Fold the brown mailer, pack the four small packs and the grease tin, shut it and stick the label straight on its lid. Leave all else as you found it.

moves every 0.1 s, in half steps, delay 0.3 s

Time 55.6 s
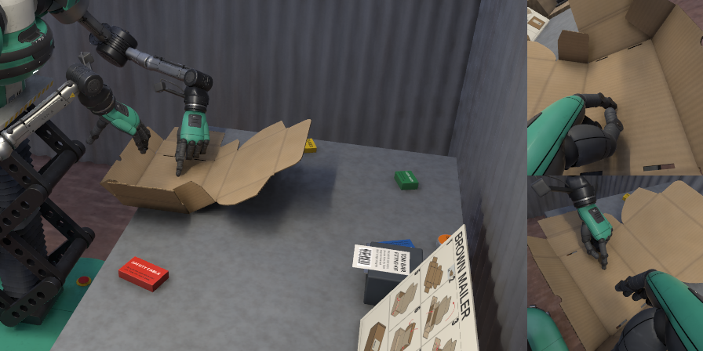C532 R424698601472594521591519537096t515488623i521605625m504606625r487607622l473601604e357680529 L458735641482598496486502599000t533422594i529390621m506460564r490462559l478462554e404687723

R490588503
R496580501
R503568500
R522538499495500504500
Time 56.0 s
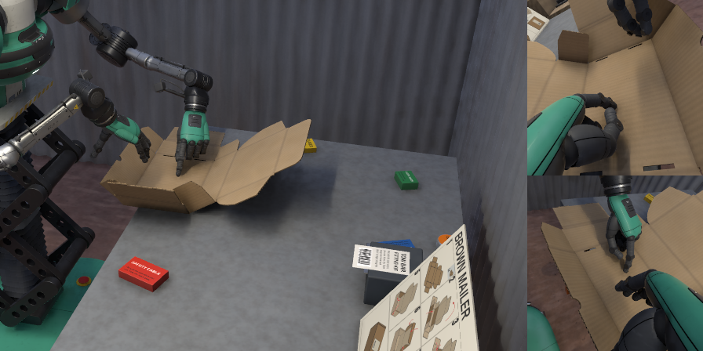C532 R422712611476596515589516543096t515488623i521605625m504606625r487607622l473601604e355685534 L458735641482598495486502599000t533422594i529390621m506460564r490462559l478462554e403687722

R538508497488498507500
R548490497481496511500
R546488499473496514500
R548492497468494514500
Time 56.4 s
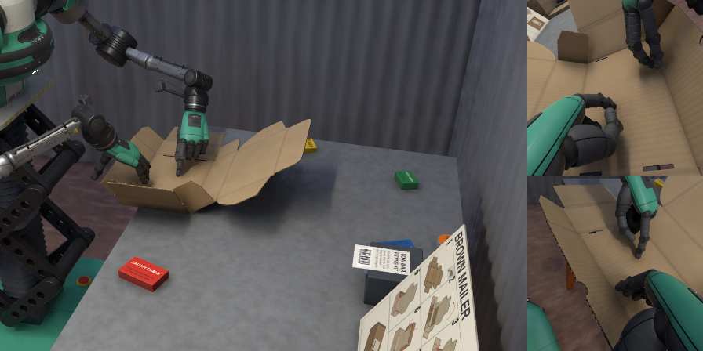C532 R422728611475596514589517543096t515488623i521605625m504606625r487607622l473601604e352687536 L458735641482598496486502599000t533422594i528390621m506460564r490462559l478462554e403687723

R548502497466490515500
R536512498474492512500t497507502 Li496532505
R522520499486496505500t497510504
R512518499494498502500t497514505
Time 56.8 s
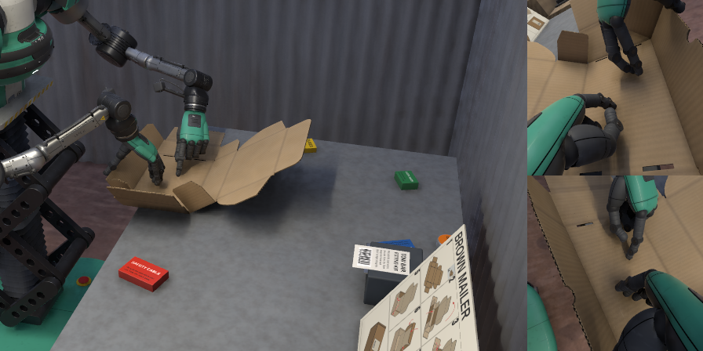C532 R430726610467595499586530541096t517484622i521605625m504606625r487607622l473601604e369689543 L458735641482598496486502599000t533422594i528390621m506460564r490462559l478462554e403687723

Rt497515505m499503500
R505516496500500500500t497519507m499504500
Rt497520507m498505500
Rt497522507 L493536515
